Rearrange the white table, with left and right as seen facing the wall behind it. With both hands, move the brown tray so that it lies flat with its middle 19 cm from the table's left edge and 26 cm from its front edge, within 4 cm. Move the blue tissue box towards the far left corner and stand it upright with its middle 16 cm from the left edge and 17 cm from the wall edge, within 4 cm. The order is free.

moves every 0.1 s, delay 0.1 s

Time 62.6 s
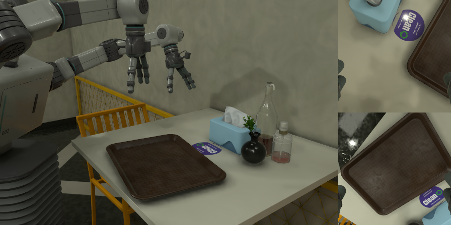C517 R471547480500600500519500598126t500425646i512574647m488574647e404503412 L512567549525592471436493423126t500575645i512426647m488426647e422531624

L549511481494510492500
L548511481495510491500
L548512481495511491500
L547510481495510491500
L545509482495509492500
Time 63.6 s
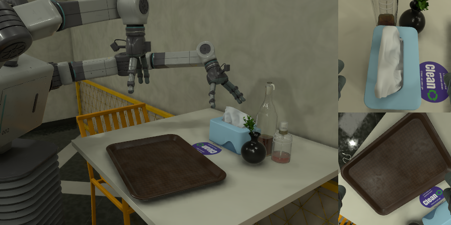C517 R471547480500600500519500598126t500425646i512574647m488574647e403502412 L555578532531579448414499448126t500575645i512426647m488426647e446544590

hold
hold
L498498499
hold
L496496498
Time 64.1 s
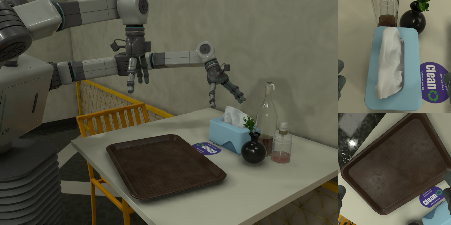C517 R471547480500600500519500598126t500425646i512574647m488574647e403502412 L554577532532579448415500448126t500575645i512426647m488426647e446544590

hold
hold
hold
L498500498
L501509494
L504521490
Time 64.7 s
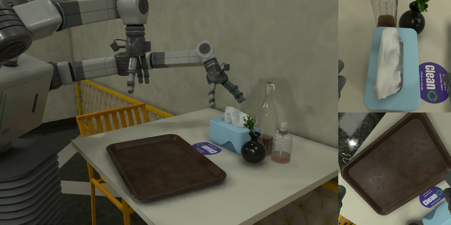C517 R471547480500600500519500598126t500425646i512574647m488574647e404502412 L554578531532579448415500448126t500575645i512426647m488426647e446545589

L506532486500500499500
L507535485
L506532487
L504527489
L502520492
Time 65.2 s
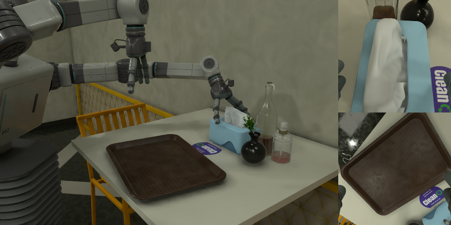C517 R471547480500600500519500598126t500425646i512574647m488574647e404502412 L559595524532579448415500448126t500575645i512426647m488426647e448553581

L500515494
L498507496
hold
L497497500
hold
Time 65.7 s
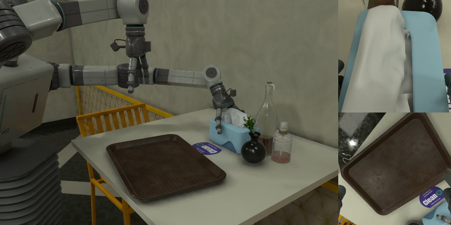C517 R471547480500600500519500598126t500425646i512574647m488574647e403502412 L560601522532579448415500448126t500575645i512426647m488426646e449556578

hold
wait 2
L496498500
hold
L496497500
hold
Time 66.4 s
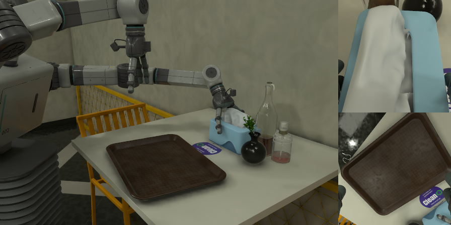C517 R471547480500600500519500598126t500425646i512574647m488574647e404502412 L560601522532579448415500448126t500575645i512426647m488426646e449556578

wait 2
Lt500494500i500506500m500506500
Lt500489500i500511500m500511500
Lt500488500i500512500m500512500
Lt500490500i500511500m500511500
Li500511500m500503500
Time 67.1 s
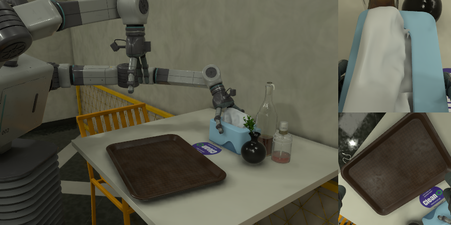C517 R471547480500600500519500598126t500425646i512574647m488574647e404502412 L559600522532579448415500448112t500565646i512436647m488436647e449556579

Lt500497502i500505501m500505501
Lt500487503i500511502m500512502
Lt500480503i500517502m500518502
L496493501
L496485503t500480502
L495477507
L493475511
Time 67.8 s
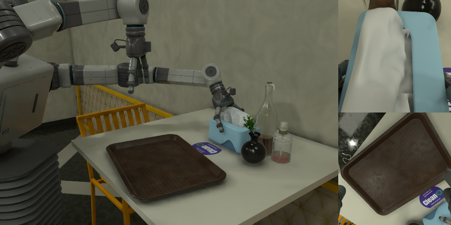C517 R471547480499600500519500598126t500425646i512574647m488574647e403502412 L559597523532579448415500448108t500563646i512438647m488438647e448553581

L493481510
L495490505
hold
hold
hold
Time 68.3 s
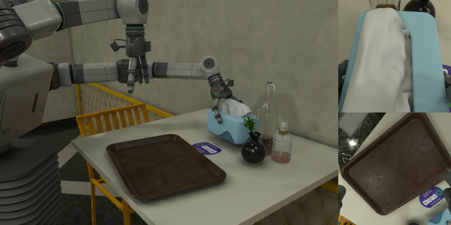C517 R471547480500600500519500598126t500425646i512574647m488574647e403502412 L558592527532579448415500448108t500563646i512438647m488438647e448551584

hold
hold
hold
hold
L493497515
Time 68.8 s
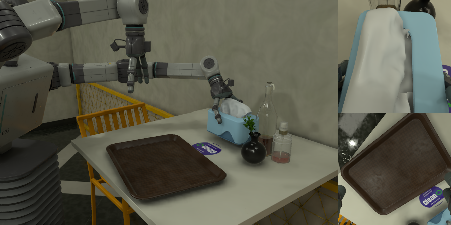C517 R471547480500600500519500598126t500425646i512574647m488574647e403502412 L558592527532579448415500448108t500563646i512438647m488438647e448551584

L489497533500499500500
L486497547e489499534
L484497550499499500500
L484497553
L484498553500499500500
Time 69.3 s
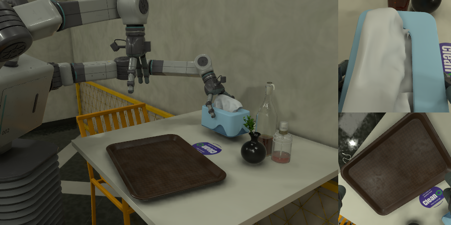C517 R471547480500600500519500598126t500425646i512574647m488574647e404503412 L553592547533578448416500446108t500563646i512438647m488438647e442550600

L484498553
L484497552500499500500
L484497552500499501500
L484497552
L484498551500499500500
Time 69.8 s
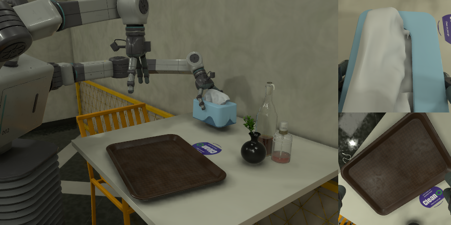C517 R471547480500600500518500598126t500425646i512574647m488574647e403503412 L546592579534579448416500445108t500563646i512438647m488438647e431552619

L485500549
L488508538501499500500
L492517523
L496519510e502506498
L498515503
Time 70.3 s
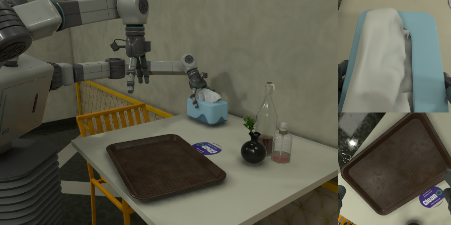C517 R471547480500600500519500598126t500425646i512574647m488574647e404503412 L541599597534579449417500444108t500563646i512438647m488438647e426555625

L498505499
hold
hold
hold
hold
L499499499t500481502
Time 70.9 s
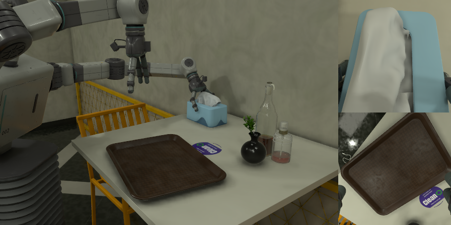C517 R471547480500600500519500598126t500425646i512574647m488574647e404503412 L541600597535579449417500444108t500563646i512438647m488438647e425555625

Lt500488503i500510503m500511503
Lt500502502i500497502m500498502
Lt500510500i500492501m500489500
Li500489499m500489499
Lt500509498i500490498m500491498
Lt500506498i500495499m500494499
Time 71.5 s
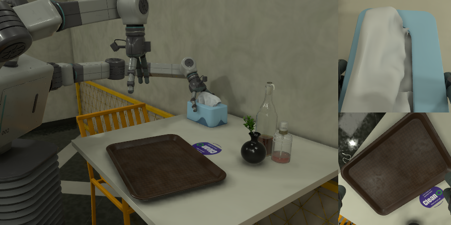C517 R471547480499600500519500598126t500425646i512574647m488574647e404503412 L541601597535579449417500444126t500574646i512428647m488426646e426555625

Lm500499500
L498495500t500500501
L496483502t500498501m500503501
L495470504
L494457505
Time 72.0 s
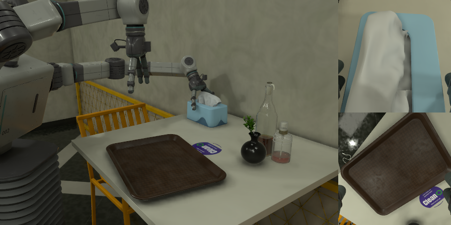C517 R471547480500600500519500598126t500425646i512574647m488574647e404503412 L541597598535579449417500444126t500576645i512426646m488425646e425554625

L493452505
L494455505
L495463504
L497478502
hold
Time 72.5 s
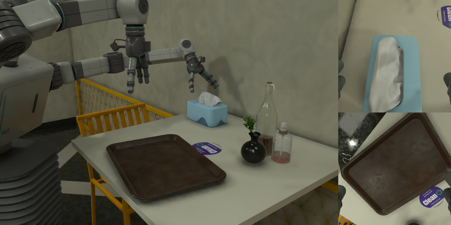C517 R471547480500600500519500598126t500425646i512574647m488574647e404503412 L539576601535579449417500444126t500575645i512426647m488426646e425547626

hold
hold
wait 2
L499498498
hold
hold
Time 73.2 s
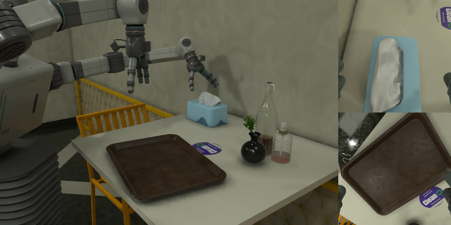C517 R471547480500600500519500598126t500425646i512574647m488574647e404503412 L539576601535579449417500444126t500575645i512426647m488426646e425547625

hold
R501506491502498500500t500505500i500495500m500495500 L491497490499495503500t500494500i500506500m500506500
R504513483503495500500t500511500i500489500m500489500 L483497480498490506500t500489500i500512500m500512500
R506517477504494500500t500511500i500489500m500489500 L477496473498487508500t500489500i500512500m500512500
R508519475504493500500t500510499i500489499m500489499 L476496471498486509500t500490500i500511500m500511500
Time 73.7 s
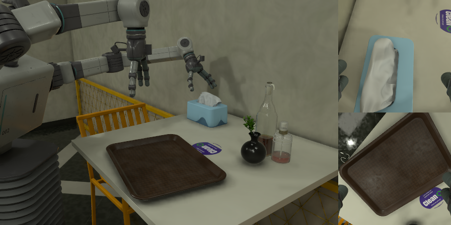C517 R473551476499600503514498599116t500433646i512566647m488566647e404507406 L535576596535580451423495436115t500567646i512434647m488434647e420546630

R508520474504493501500t500507500i500489500m500489500e502516482 L475497471498486509500t500493500i500511500m500511500e490494509
R508520476504493501500t500506500i500489500m500489500e500515484 L476497472498486509500t500494500i500511500m500511500
R508520476504493500500t500506500i500488500m500488500 L475497471498486510500t500495500i500511500m500511500
R508520475504493500500t500506500i500489500m500489500 L476498471498486510500t500494500i500511500m500511500
R507519475505493500500t500507500i500489500m500489500 L477500471498486509500t500493500i500511500m500512500
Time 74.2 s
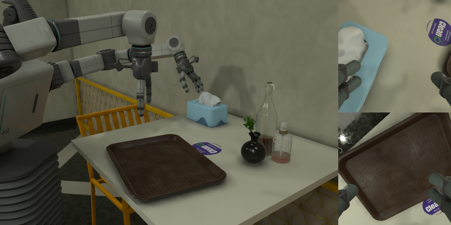C517 R477562463498599510501490599088t500444646i512549647m488549647e403515395 L522575581533585458445481419089t500556646i512450647m488450647e414544635

R508519475505493500500t500508500i500488500m500488500 L476502472498486509500t500492500i500511500m500512500
R508519475504493501500t500509500i500488500m500488500 L475504471498486510500t500491500i500512500m500512500
R508520475504493501500t500509500i500495500m500495500e503515491 L476505471498485510500t500491500i500510500m500505500
R507519476504493500500t500509500i500495500m500495500 L477507472498486509500t500491500i500505500m500505500
R507519476504494500500t500509500i500496500m500496500 L476508472497486509500t500491500i500503500m500504500
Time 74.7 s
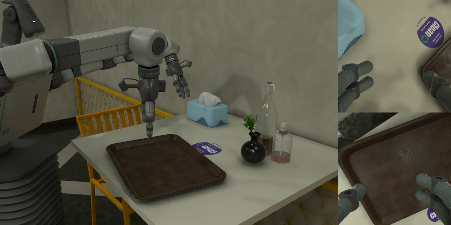C517 R482573450495598518488481598063t500456646i512535647m488535647e402524388 L509578566529589463472471408062t500544646i512466647m488465647e412543636

R508520476504494500500t500510500 L476510472498486510500t500490500
R508520476504493500500t500508499i500492499m500492499 L476512471498486510500t500497499i500505499m500504499e508496494
R508519476504493500500t500502500i500499500m500499500 L477514471498486509500t500498500i500501500m500501500e508496494
R508519475504493500500t500504499i500498499m500498499 L476515471498485509500t500497500i500502500m500502500e508497494
R508520475504493500500t500501500i500503500m500503500 L476517472498485510500t500490498i500505499m500505499
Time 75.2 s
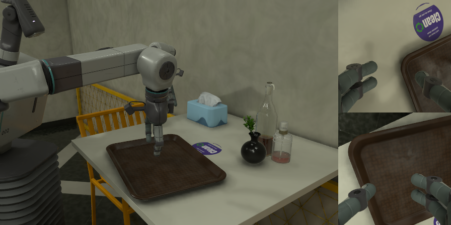C517 R486583439492597524477475594046t500466645i512529646m488529646e402530384 L498584553523591467499466406049t500536646i512470646m488469646e414542634

R508519476504493500500i500502500m500502500 L477516472498486510500t500498500i500499500m500499500
R506519477504494501500e506513503 L478516474498487509500t500500499m500498500
R506516479504494501500e507511505 L480513476498488508500t500503501
R505512483503495500500e508510506 L482511480498490506500
R503510488502496500500 L487508485499492505500
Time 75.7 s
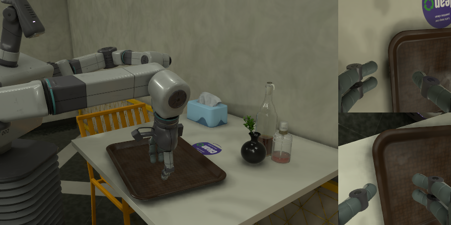C517 R490595425487594531466466588047t500467645i512531646m488531646e403539383 L485594538515594469531466411046t500533645i512469647m488469646e418542631

R501504494 L492503492
R499501498
L499499500
hold
hold
hold
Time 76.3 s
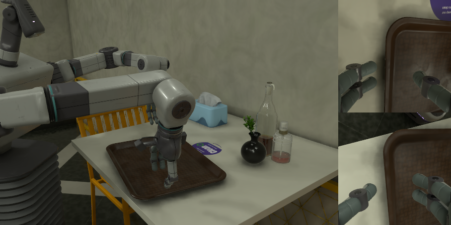C517 R491597423486594532464466586047t500467645i512531646m488531646e404540383 L483597535513594469536466413047t500533646i512469647m488469646e419541630

hold
R498497500 L500499501
hold
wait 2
R498512500t500505500i500495500m500495500 L499511499t500494500i500505500m500505500
R498524502 L500524498
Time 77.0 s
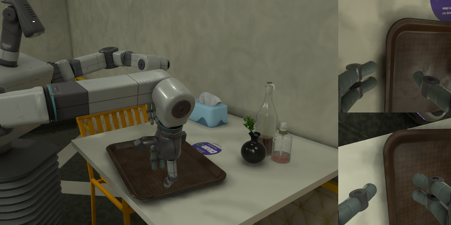C517 R491596423486594532464466587047t500467645i512531646m488531646e404539383 L483597535513594469536466413047t500533646i512469647m488469646e419542630

R497531504t500505500 L501530496t500494500i500505500
R497527506t500502500i500499500m500499500e504510503 L502526494t500499500i500501500m500501500
R496520506t500508498i500495499m500495499 L502520493t500494498i500504499m500504499
R496513506t500502500i500498500m500498500 L501513494t500498500i500502500m500502500
Rt500505499i500496499m500496499 L500506497t500496499i500503500m500502500
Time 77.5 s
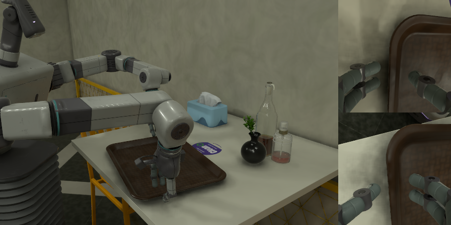C517 R490610425486594532464465586036t500474645i512526646m488526646e404544383 L484610533513594469536466413035t500526645i512474646m488474646e422545628

R498502501t500512497i500490498m500490498 Lt500491498i500507499m500506499
Rt500502500i500499500m500499500 Lt500501500i500501500m500501500
Rt500496501i500502501m500502501 Lt500503501
Rt500492503 L499499500i500497501m500498501
Rt500500501i500499501m500499501 Lt500498501i500502501m500501501
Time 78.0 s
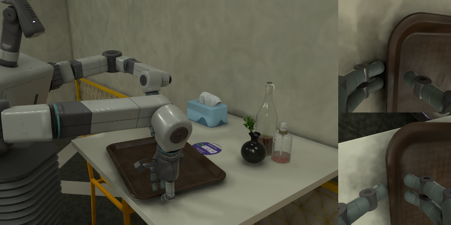C517 R490613426486594532464466587027t500478645i512522646m488522646e404545383 L484612532513594469536466413029t500524645i512477646m488477646e423546628

Rt500504500i500496500m500496500 Lt500496500i500504500m500504500
R498499499t500505500 L499499500t500495500i500505500m500505500
R498500499t500505500i500495500m500495500 Lt500495500i500506500m500505500
R499500500t500504500i500496500m500496500 L499500500t500495500i500505500m500505500
R499500500t500505500i500496500m500496500 Lt500495500i500505500m500505500
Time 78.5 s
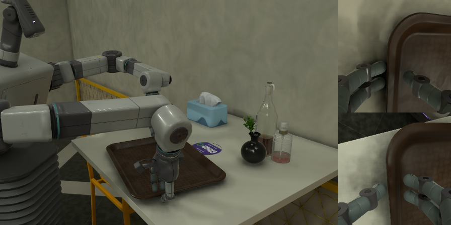C517 R490613426486594532464466587021t500481645i512519646m488519646e404546382 L484613532513594469536466413021t500519645i512481647m488481647e423546628

Rt500505500i500495500m500495500 L499500500t500495500i500506500m500505500
Rt500505500 Lt500495500i500505500m500505500
R499499500t500505500i500496500m500496500 L498500499t500495500i500506500m500505500
Rt500499500i500495500m500495500 Lt500495500i500506500m500505500e503497497
Rt500501500i500499500m500499500 Lt500497500i500506500m500505500
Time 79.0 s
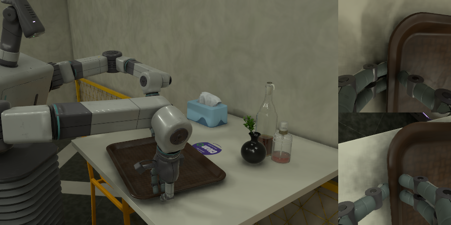C517 R490613426486594532464466587009t500487646i512513647m488513647e404546383 L484613532514594469536466413006t500512646i512489647m488488647e423546628

Rt500509496i500494497m500494497 L499498500t500501500i500501500m500505500
Rt500518492i500490495m500490495 Lt500495498i500505498m500503499
Rt500522488i500485493m500485493 Lt500487494i500510495m500508496
Rt500520490 Lt500479489i500516492m500513493
Lt500478488i500517491m500515492
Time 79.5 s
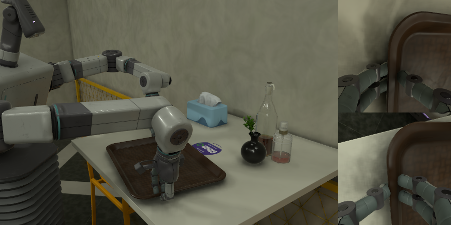C517 R490614426486594532464465586004t500490645i512511646m488511646e404546383 L484614532513594469536466413000t500509645i512493646m488492646e423545627

Rt500519490 Lt500480489m500514493
R498498499 L499498501500500500500
R498497499 L499497501i500516493
R498489502 L498489503
R498480504 L497480506
R496477508 L496477510
